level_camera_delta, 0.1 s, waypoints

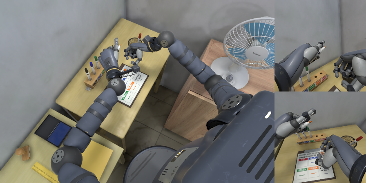R -14 733 516, -44 77 -47, -62 12 78, 11, tips 17 28 106, 18 65 108, 6 43 74, -10 41 64, -22 39 59. L -81 677 536, 12 62 78, 56 60 -57, 0, tips 63 -91 87, 22 -43 68, 5 -48 61, -13 -44 54, -29 -45 53. Base. Camera 869, 3 90 44, 100 -4 0

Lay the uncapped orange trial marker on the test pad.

R513446487468508511501t500500500i501500500m500500500r500500501l500500500 L500500501t500501501i501497495m500497499r500499499l500500500 B500500500
